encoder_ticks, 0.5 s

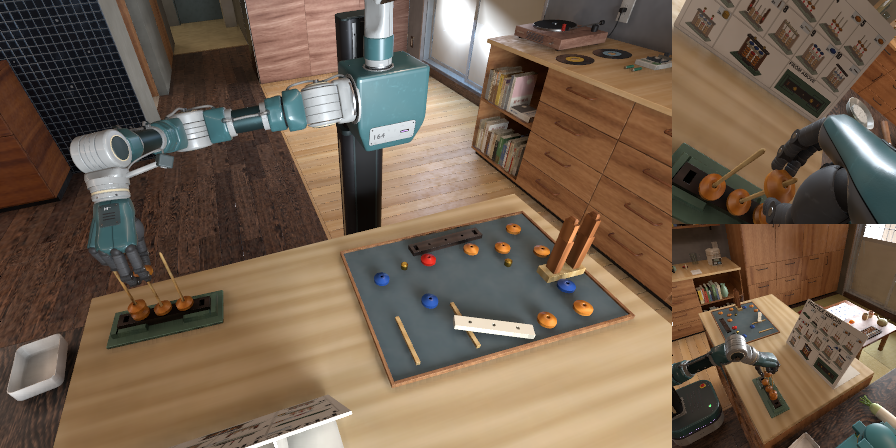R joints 114 103 -93 84 92 -73 -15, 396 -622 951, 2 0 -100, 100 -8 2, 26, tips 15 26 124, 23 66 125, 6 69 125, -10 42 59, -22 41 53. Torso joints 563. Base. Camera 980 -398 1444, -74 20 -64, 30 95 -6
3350,3216,991,3002,3093,1215,1875,26,15,26,124,23,66,125,6,69,125,-10,42,59,-22,41,53,563,0,0,2048

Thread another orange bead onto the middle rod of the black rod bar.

3361,3187,1076,3018,3071,1120,1923,35,15,21,124,23,73,125,7,75,125,-10,42,59,-22,41,53,563,0,0,2048
